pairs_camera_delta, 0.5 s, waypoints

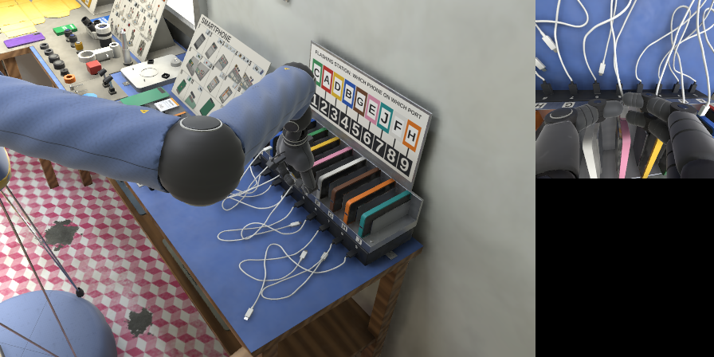R 75 9 1338, 6 57 82, -57 -65 50, 1, tips 0 -14 159, 15 6 160, -15 13 161. Base. Camera 1001, 1 -75 -66

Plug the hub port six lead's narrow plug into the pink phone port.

position x=+4 y=+0 z=+5 rotation rx=+0.1 ry=+0.0 rz=-0.1 grip=-1 thumb thumb_x=+0 thumb_y=+12 thumb_z=-7 index index_x=+0 index_y=-9 index_z=-6 middle middle_x=+0 middle_y=-13 middle_z=-7
